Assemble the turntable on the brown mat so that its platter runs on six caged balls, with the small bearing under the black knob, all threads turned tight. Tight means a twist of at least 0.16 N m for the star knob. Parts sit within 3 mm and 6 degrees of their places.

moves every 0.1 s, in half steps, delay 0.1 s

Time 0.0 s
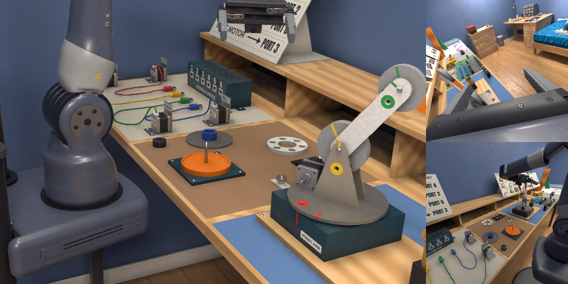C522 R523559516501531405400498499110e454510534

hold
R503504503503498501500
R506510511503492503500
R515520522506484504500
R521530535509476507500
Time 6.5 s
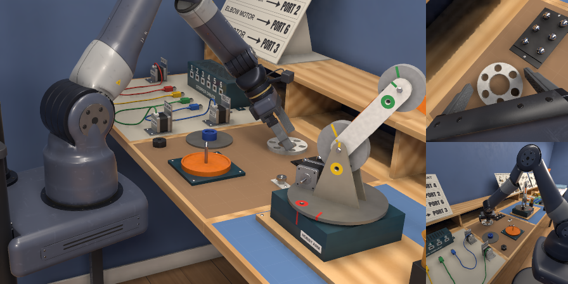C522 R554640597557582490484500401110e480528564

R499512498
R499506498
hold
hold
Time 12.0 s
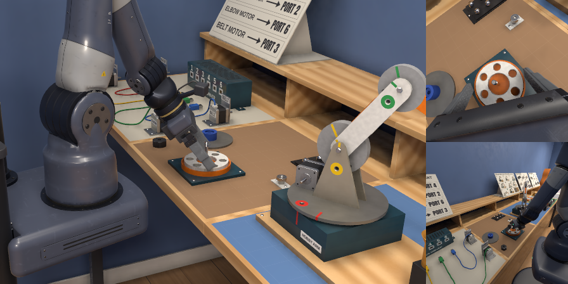C522 R504636561559581505509500400108e451510538

R567468509499508498460
R591480511501510496460
R605490515500512494460
R610496515500512494460
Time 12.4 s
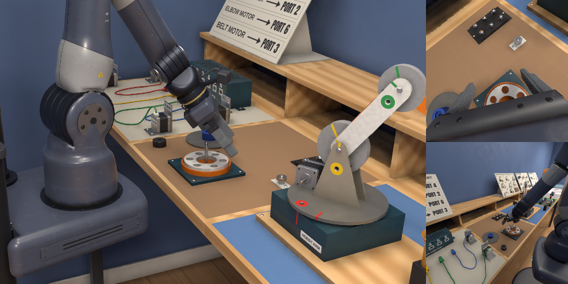C522 R519631563561579501503500400092e451510536

R612498514500512494460
R610498515500512494460
R610500515499514492460
R605508513499512492500
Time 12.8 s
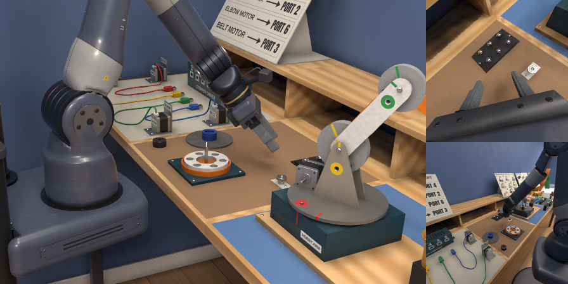C522 R544630566564577495493499400056e466514543

R595518514500510494500
R563526509501508496500
R531528504
R509516501
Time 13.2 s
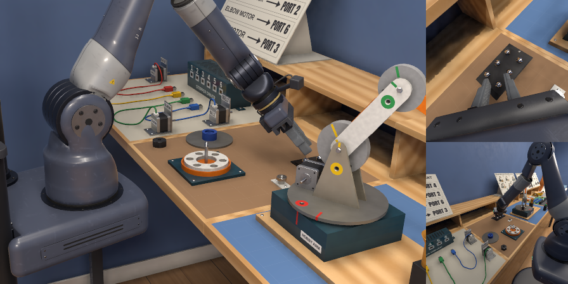C522 R560635569566575490486499401030e480521549

hold
hold
hold
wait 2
R497498499
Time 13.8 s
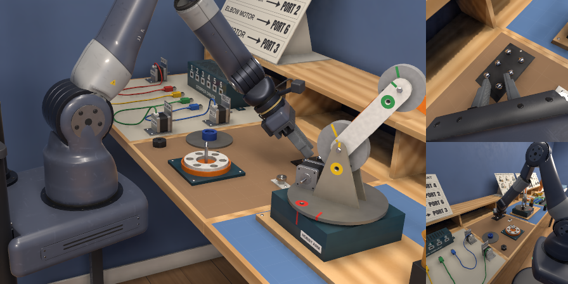C522 R561636569566574490486500401030e482523551

hold
hold
hold
R500506500
R500514500
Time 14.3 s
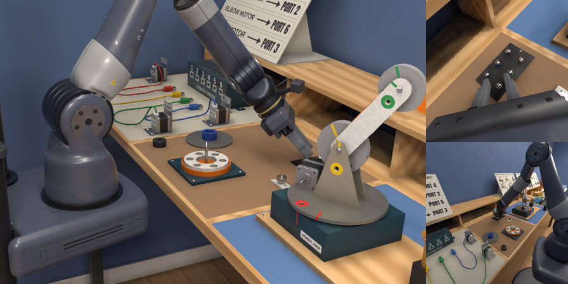C522 R561636569566574490486500401030e482522550

R500520500
R499522498
R499518498
R499508498
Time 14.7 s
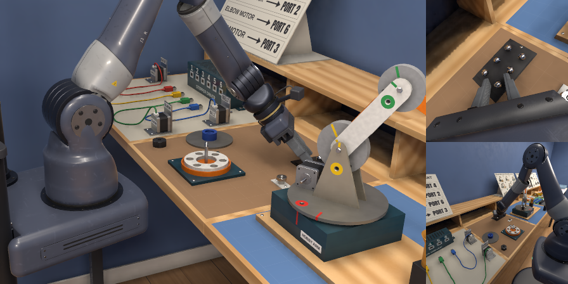C522 R561641569566575490486500401030e484525552

hold
hold
R500500500500500500478
hold
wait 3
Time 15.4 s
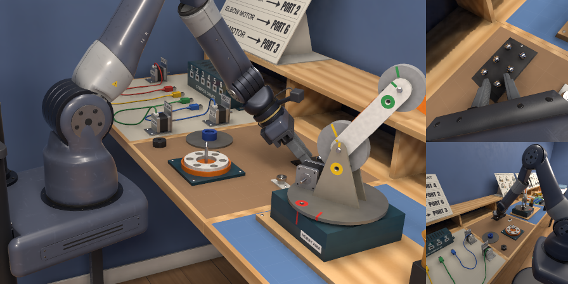C522 R561642569566574490486500401030e485525553

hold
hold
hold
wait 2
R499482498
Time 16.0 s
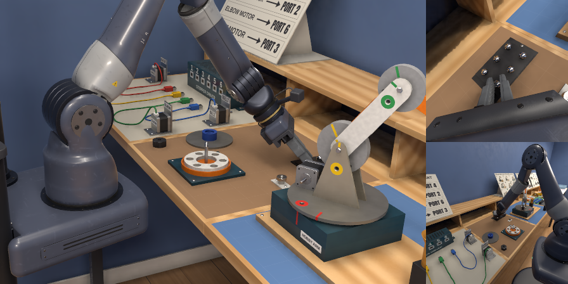C522 R561642569566574490486500401014e485525553

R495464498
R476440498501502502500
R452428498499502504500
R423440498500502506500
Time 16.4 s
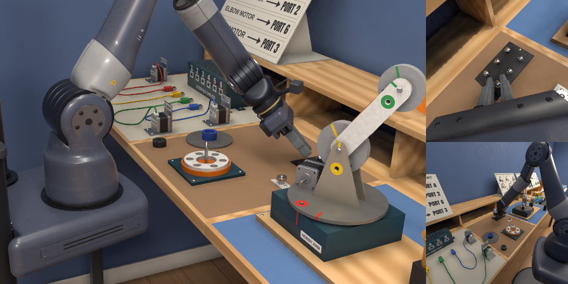C522 R559635569566575490485500401015e479521550

R401464498502502506500
R392482497502502506500
R388490496500502506500
R386496497501502508500
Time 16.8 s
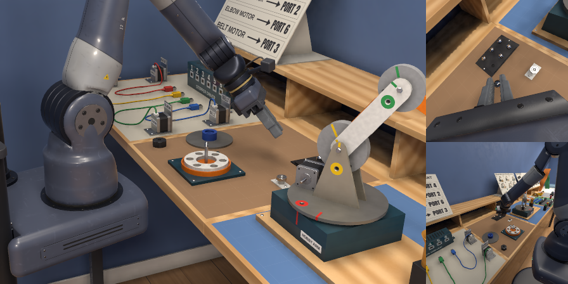C522 R540625569563577490484500401014e462513543

R386502497501502508500
R394518496500502506500
R411536496500502506500
R446542498
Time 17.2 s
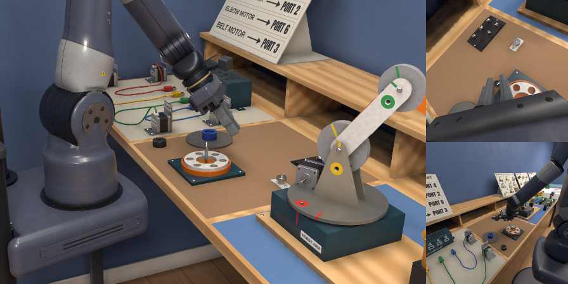C522 R516626568559580489483500401014e450510538

R477540500
R496524499
hold
hold
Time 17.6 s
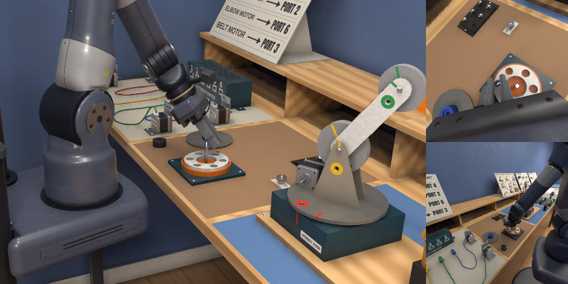C522 R509633568558581489482499402014e452511543

hold
hold
hold
R502500499
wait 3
R501506497
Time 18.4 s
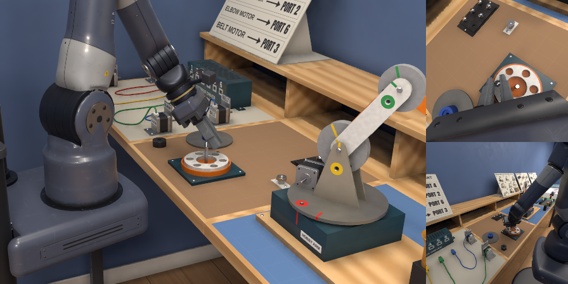C522 R509633568558581489482499402014e452511543

R501512497
R501514497
R502516499
R500512500
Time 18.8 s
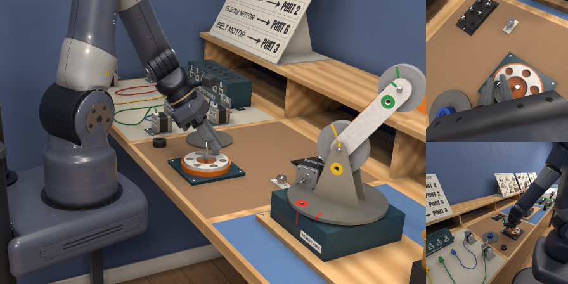C522 R509636568558581489482499402014e454512545

R500508500500500500510
R499502498502500499503
hold
hold
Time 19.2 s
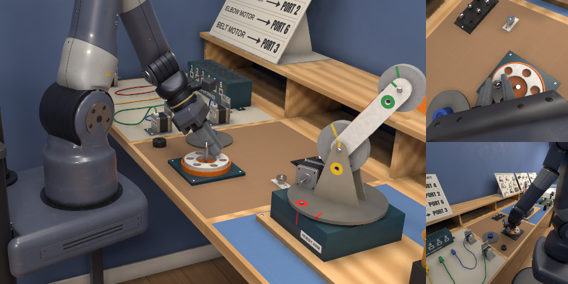C522 R509637568558581489482500402017e455512547

hold
hold
R502486499
R508468497
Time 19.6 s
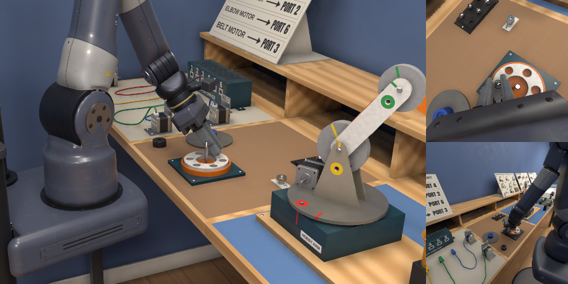C522 R509637568558581490482500402017e455512547

R540460492499502498500
R575464490499502496513
R600474487498502494500
R607486484498502494500
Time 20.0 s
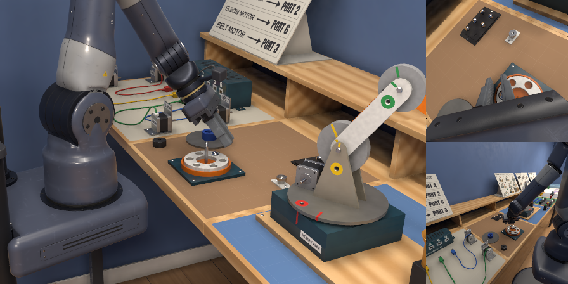C522 R517630567559580489481500402022e454511541

R612492485500502494500
R612494485499502492500
R613494484497502492500
R611500483498502494500
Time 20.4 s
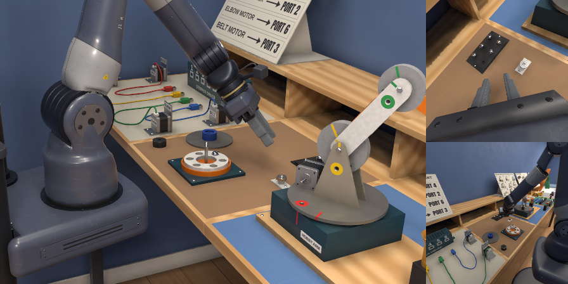C522 R541628564562578487480500402030e465514543

R603516486500502494500
R587534487500502494500
R555542493
R522538496
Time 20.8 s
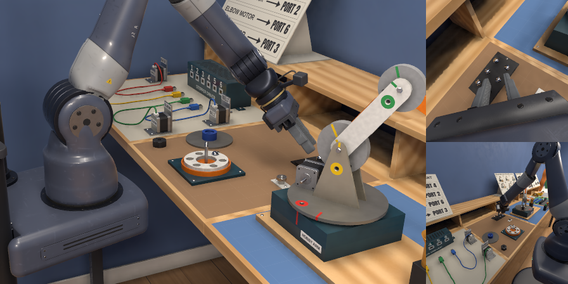C522 R563631560564575485478499402030e479520546

R503520501
R500506500
hold
hold
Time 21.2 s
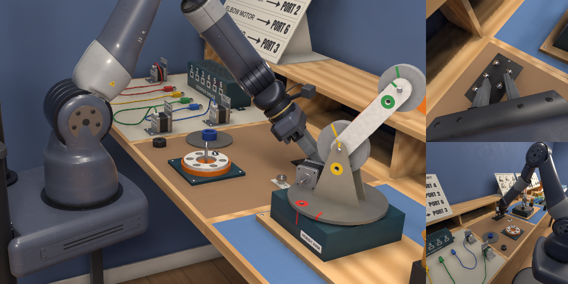C522 R566637560565575485478500402030e484523547

R498506501
R496514501
R496520501
R497522499
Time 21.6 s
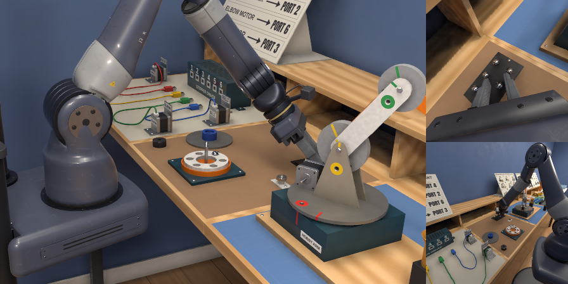C522 R565638560565575485478500402030e485524548

R499516498
hold
R500502500
R500500500499500498478
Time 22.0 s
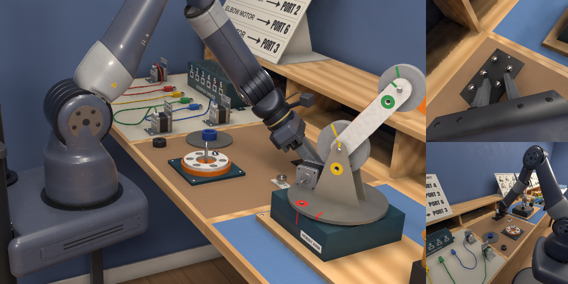C522 R565641560565575485478500402030e488526549

hold
hold
hold
hold
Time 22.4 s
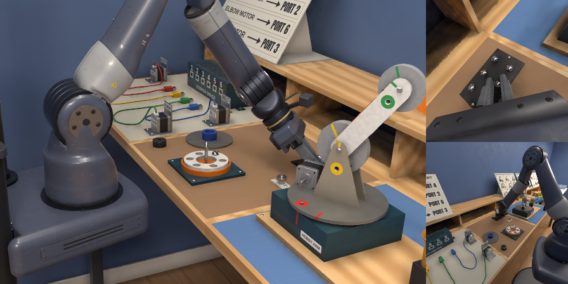C522 R565642560565574485478499402015e488526550

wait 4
R497500499
hold
hold
R497482499501498502500
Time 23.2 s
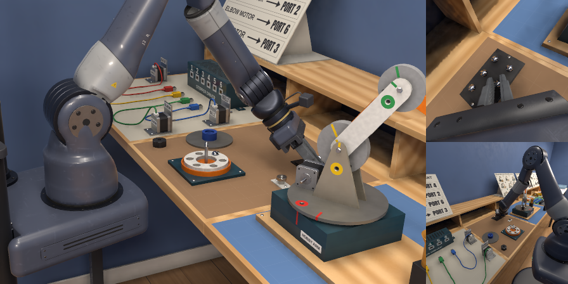C522 R565642560566574485478499402014e488526550

R493464498
R476440498501498504500
R452428498501496508500
R423442498502494510500
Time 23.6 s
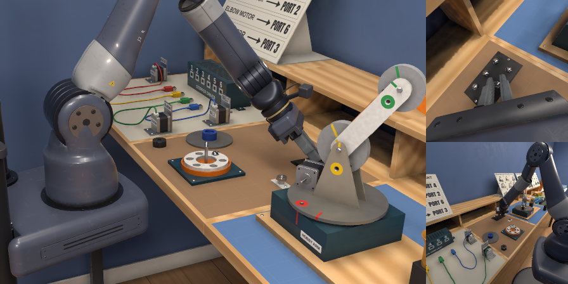C522 R563634560564575486480500402014e481521546

R399464499502492510500
R390480498502492510500
R389490498502494510500
R389498498502494510500
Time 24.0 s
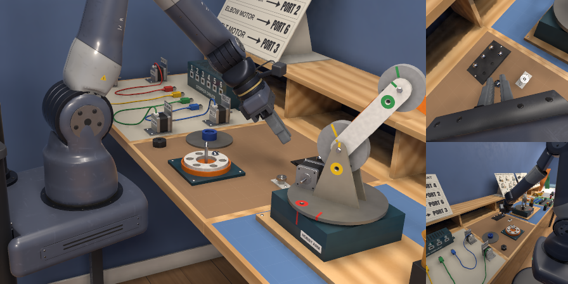C522 R543625560560580490485499401014e463512539

R387502499502494510500
R395518498502494510500
R410536499501494508500
R447544500500496506500
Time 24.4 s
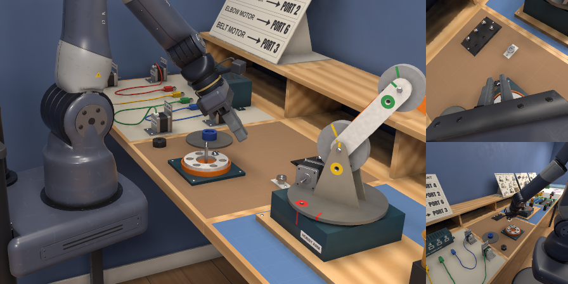C522 R519626560555583494489500401014e448509533

R478538499
R496524499
hold
hold
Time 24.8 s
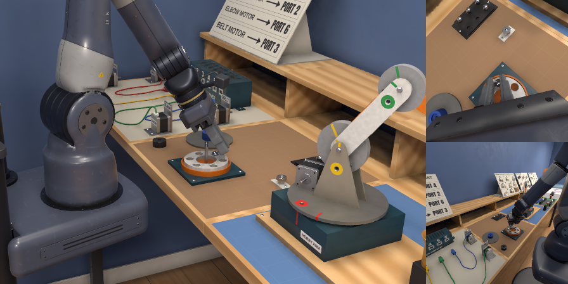C522 R512633560553585495491499400014e451510536

hold
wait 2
R504500499
hold
hold
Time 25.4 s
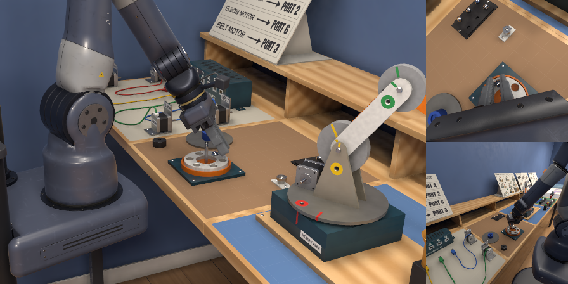C522 R513634560553585495491500400014e451510536

hold
R499504498
R499510498
R499516498
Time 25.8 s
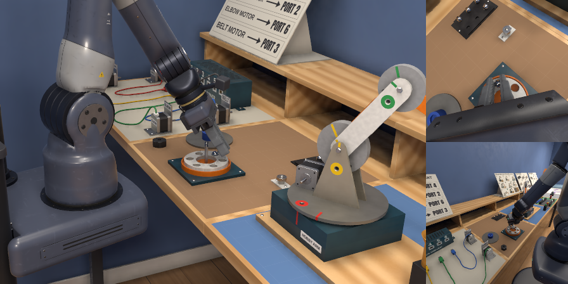C522 R513634560553585495491500400014e452510537

R500516500
R500512500
R499508498500500500510
R499504498500500500503
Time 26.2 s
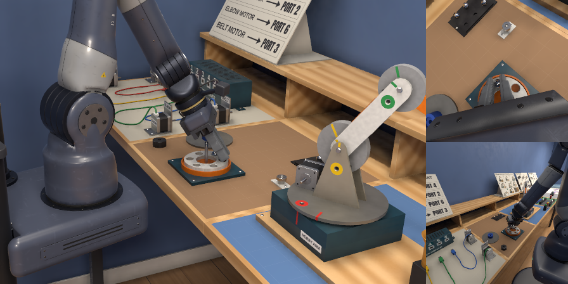C522 R513637560553585495491499400015e455511539

hold
hold
hold
hold
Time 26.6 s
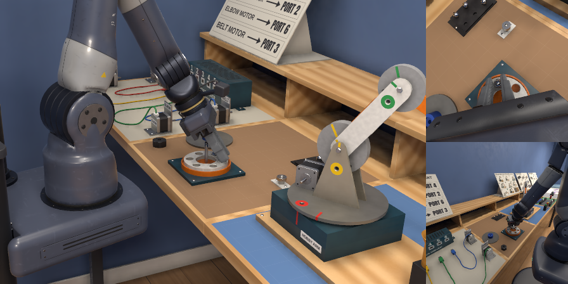C522 R513637560553585495491500400017e455511540

hold
R502484499
R508468497
R540460494501504497500
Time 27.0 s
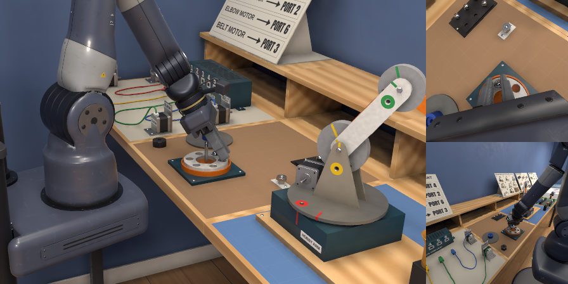C522 R513635560553585495491500400017e454510539

R577462489500506494513
R603474484498508494500
R610486481497508492500
R613492482499508492500
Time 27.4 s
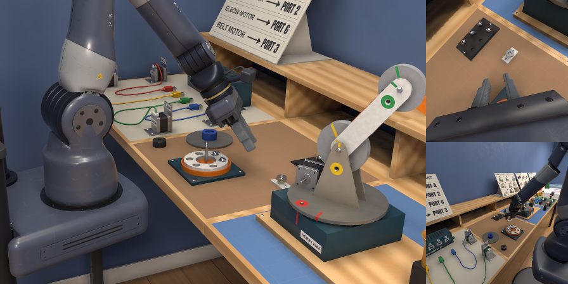C522 R530629557555583492486500401030e455510536

R611492483499508492500
R611494483498508490500
R613500484498508490500
R603516486499508492500
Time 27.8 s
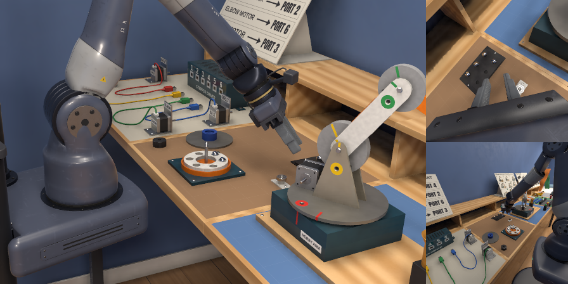C522 R554628553560579488481500402030e469514539

R589532487499508492500
R554540491
R522536496
R504520499499500498500
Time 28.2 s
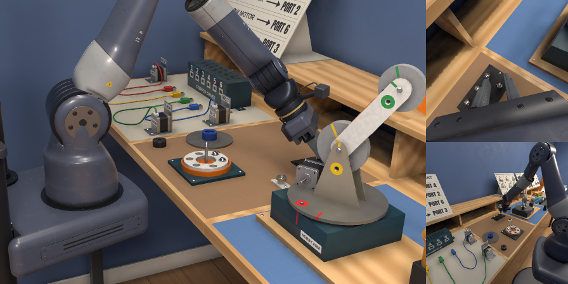C522 R570635551562577485476500403030e484522542

hold
R498500501
hold
hold
